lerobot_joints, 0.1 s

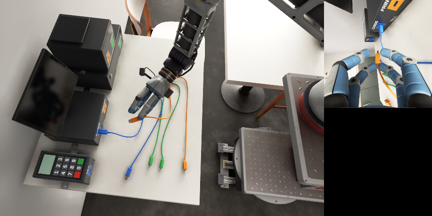R joints 20 63 112 103 68 -2, 800 34 86, 53 77 -35, -9 -37 -93, 20, tips 18 -23 146, 18 13 147, -18 7 146, -18 -9 147. Torso joints 511. Camera 712 311 759, 1 -41 -91, -99 -11 4
{"j1.pos": 19.8, "j2.pos": 63.2, "j3.pos": 111.6, "j4.pos": 102.6, "j5.pos": 68.0, "j6.pos": -2.4, "grip.pos": 16, "thumb_x.pos": 18.3, "thumb_y.pos": -23.1, "thumb_z.pos": 146.4, "index_x.pos": 18.4, "index_y.pos": 12.7, "index_z.pos": 146.6, "middle_x.pos": -18.4, "middle_y.pos": 7.3, "middle_z.pos": 146.5, "ring_x.pos": -18.4, "ring_y.pos": -9.4, "ring_z.pos": 146.6, "t1.pos": 510.9}

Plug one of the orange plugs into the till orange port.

{"j1.pos": 20.4, "j2.pos": 64.5, "j3.pos": 112.2, "j4.pos": 108.7, "j5.pos": 70.8, "j6.pos": 0.8, "grip.pos": 16, "thumb_x.pos": 18.3, "thumb_y.pos": -23.2, "thumb_z.pos": 146.4, "index_x.pos": 18.4, "index_y.pos": 12.9, "index_z.pos": 146.5, "middle_x.pos": -18.4, "middle_y.pos": -17.6, "middle_z.pos": 132.6, "ring_x.pos": -18.4, "ring_y.pos": 15.0, "ring_z.pos": 133.2, "t1.pos": 510.9}
